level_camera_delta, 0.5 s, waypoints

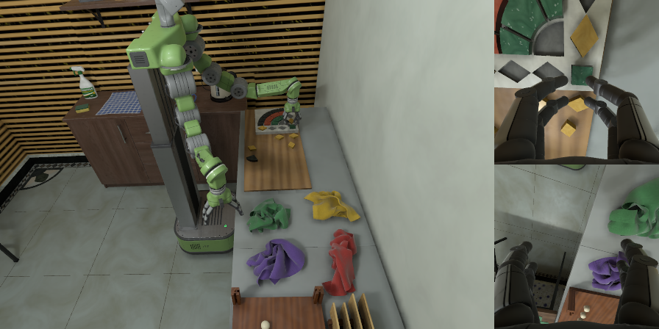R -159 950 740, 0 100 0, 96 0 28, 126, tips 18 -74 147, 18 74 147, -18 74 147, -18 -74 147. L 213 1051 1515, 1 100 0, 100 -1 3, 25, tips 19 20 147, 18 -21 147, -18 -20 147, -18 20 146. Base. Camera 1129, -4 68 74, 100 6 0

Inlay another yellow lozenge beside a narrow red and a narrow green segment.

R500500499i500500500m500500500r500500500 L486517362500487501499t500500499i500501499m500499500r500500500 B500500500
